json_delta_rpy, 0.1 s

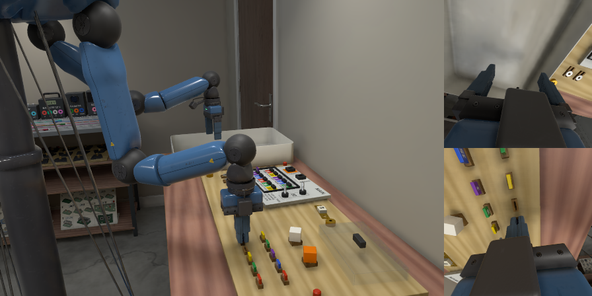R 246 -537 36, 0 0 -100, -86 51 0, 5. L 616 20 134, 0 0 -100, -34 -94 0, 94. Base. Camera -293 -1116 497, 62 74 -28, 76 -65 -4

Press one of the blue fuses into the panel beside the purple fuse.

{"right": {"grip": 0.00}}
